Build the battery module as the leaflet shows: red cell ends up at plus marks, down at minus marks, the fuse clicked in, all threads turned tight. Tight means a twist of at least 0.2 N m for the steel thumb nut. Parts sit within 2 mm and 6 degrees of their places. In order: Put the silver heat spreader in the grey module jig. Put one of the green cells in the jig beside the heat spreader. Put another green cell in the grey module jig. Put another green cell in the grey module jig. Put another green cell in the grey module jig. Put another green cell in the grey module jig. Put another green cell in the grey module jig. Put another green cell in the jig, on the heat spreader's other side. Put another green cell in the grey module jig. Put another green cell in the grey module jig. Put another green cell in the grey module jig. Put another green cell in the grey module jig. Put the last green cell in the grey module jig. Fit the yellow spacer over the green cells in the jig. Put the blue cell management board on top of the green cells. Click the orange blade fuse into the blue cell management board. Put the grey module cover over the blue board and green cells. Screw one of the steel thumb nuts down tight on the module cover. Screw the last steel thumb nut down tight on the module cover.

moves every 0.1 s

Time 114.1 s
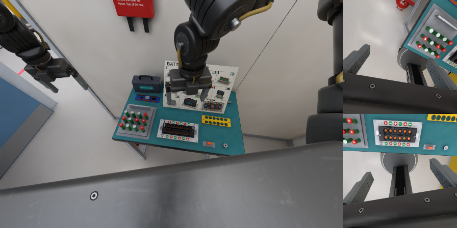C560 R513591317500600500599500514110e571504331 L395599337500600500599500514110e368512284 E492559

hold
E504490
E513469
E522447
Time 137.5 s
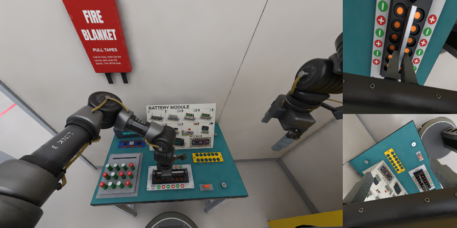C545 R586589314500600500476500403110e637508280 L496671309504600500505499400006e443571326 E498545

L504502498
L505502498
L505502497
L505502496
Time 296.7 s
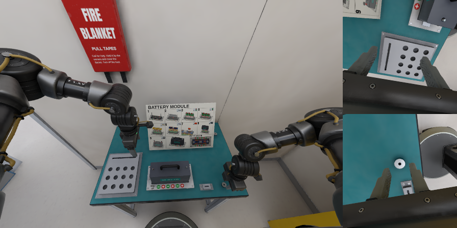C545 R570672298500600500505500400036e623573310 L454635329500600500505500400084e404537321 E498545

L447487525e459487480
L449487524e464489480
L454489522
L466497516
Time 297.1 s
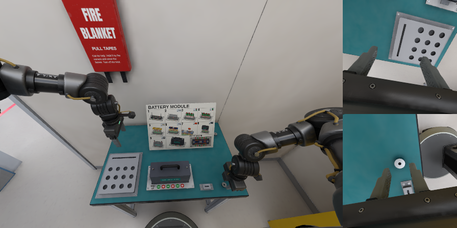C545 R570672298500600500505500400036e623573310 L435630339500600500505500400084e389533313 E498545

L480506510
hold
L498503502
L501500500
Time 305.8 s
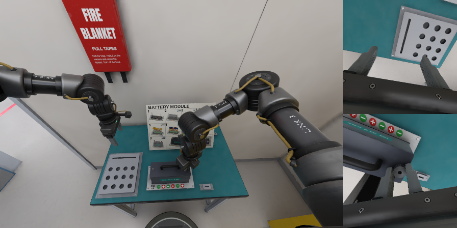C545 R519652310500600500581500559023e569556332 L432633340500600500505500400084e386535311 E498545

hold
hold
hold
R500500500500499500510
R500500500500495500500
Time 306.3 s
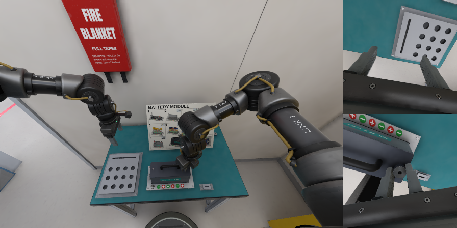C545 R519652310500600500581500559023e569556332 L432633340500600500505500400084e386535311 E498545

R500500500500478500500
R500500500500459500500e497494501
R500500499501447500500
R500499499501444500500
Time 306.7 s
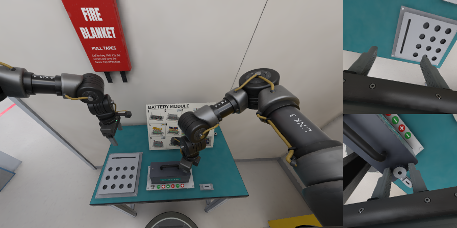C545 R519652309500600500538500593033e568554332 L432632340500600500505500400084e386534311 E498545

R500499499500444500500
R500500500500443500500e497494500
R501500500500443500500
R500500500500444500500
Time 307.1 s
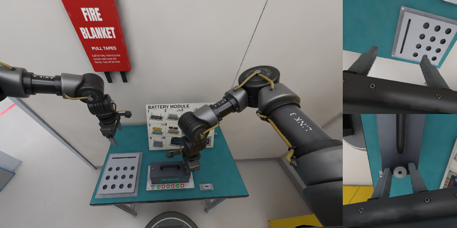C545 R519652309500600500461500592033e567552332 L432632340500600500505500400084e386534311 E498545

R500500500500443500500
R500500500500443500500e497494500
R500500500500443500500
R500500500500443500500
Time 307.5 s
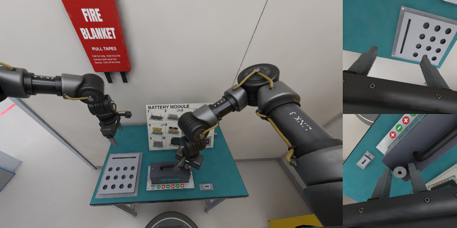C545 R519652310500600500407500538033e566551332 L432633340500600500505500400084e386534311 E498545

R500500500500443500500
R500499500500444500500e497492500
R500500500500443500500
R500500500501443500500
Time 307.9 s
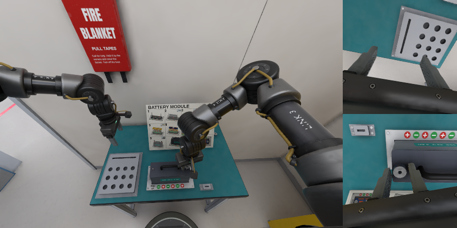C545 R519652310500600500408500462033e565549332 L432633340500600500505500400084e386534311 E498545

R500500499500443500500
R501499499500443500500e498492500
R501500500500443500500
R500500500500443501500
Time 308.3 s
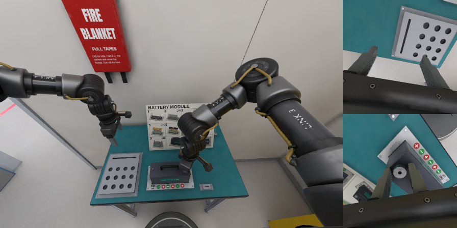C545 R519652309500600500462500408033e563547332 L432633340500600500505500400084e386535311 E498545

R500500500500443500500
R500499500500443500500e496494499
R500500500500443500500
R500500500500444500500
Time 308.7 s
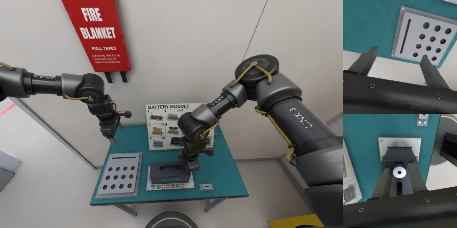C545 R519652309500600500538500407033e562545331 L432632340500600500505500400084e386534311 E498545

R500500500500443500500e495495499
R500500500500443500500
R500500500500443500500
R500500500500444500500
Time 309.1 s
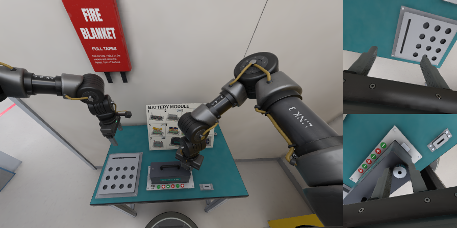C545 R519652310500600500592500462033e561543331 L432633340500600500505500400084e386534311 E498545

R500500500500443500500e495493499
R500500500500448500482
R500499500500466500500
R500500499500490500500
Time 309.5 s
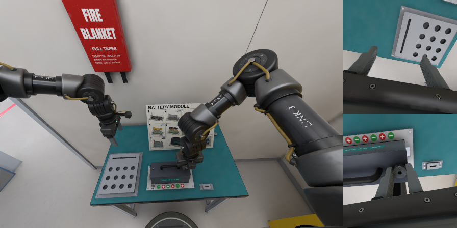C545 R519652310500600500598500519024e560541331 L432633340500600500505500400084e386535311 E498545

R500500500500519500500
R500500500500541500500
R500500500500553500500
R500500500500556500490e504503501
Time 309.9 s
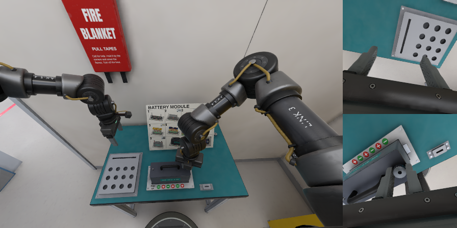C545 R519652310500600500594500465023e561543331 L432633340500600500505500400084e386535311 E498545

R500500500500557500500
R500500500500557500500
R500500500500557500500
R500500500500557500500e504503501
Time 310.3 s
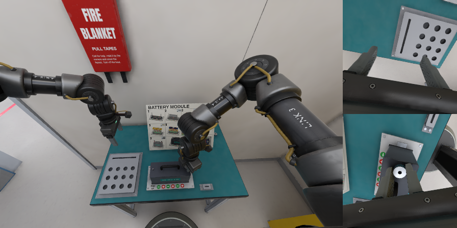C545 R519652310500600500541500409023e562545331 L432633340500600500505500400084e386535311 E498545

R500500500500557500500
R500500500500557500500
R500500500500557500500e505504501
R500500500500557500500
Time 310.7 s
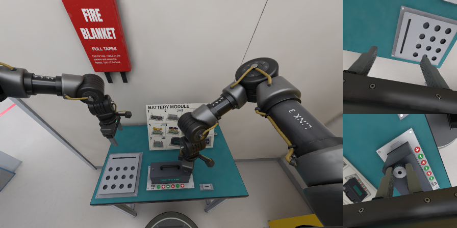C545 R519652310500600500465500406023e563547332 L432633340500600500505500400084e386535311 E498545

R500500499500557500500
R500500499500557500500e505504501
R500500499500556500500
R500500499500556500500
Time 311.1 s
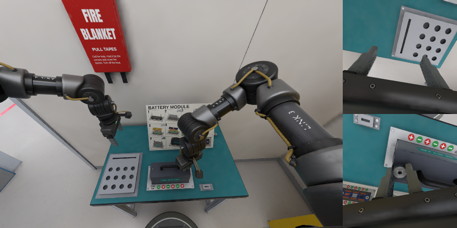C545 R519653309500600500409500458023e564549332 L432633340500600500505500400084e386535311 E498545

R500500499500557500500e503505500
R500500499500557500500
R500500499500557500500
R500500499500557500500e502505500
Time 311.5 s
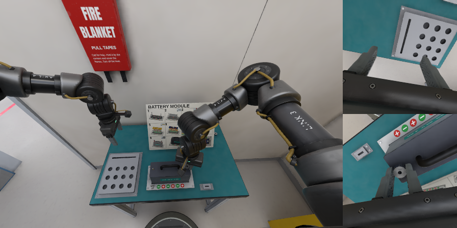C545 R519651309500600500406500535023e566550332 L432632340500600500505500400084e386534311 E498545

R500500499500557500500
R500500499500557500500
R500500500500557500500e502504500
R500500500500556500500
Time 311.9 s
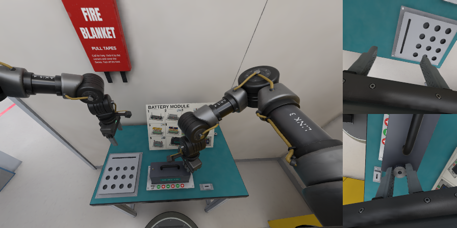C545 R519653309500600500458500591023e567553332 L432633340500600500505500400084e386535311 E498545

R500500500500556500500
R500500500500557500500e502505500
R500500500500558500500
R500500500500557500500
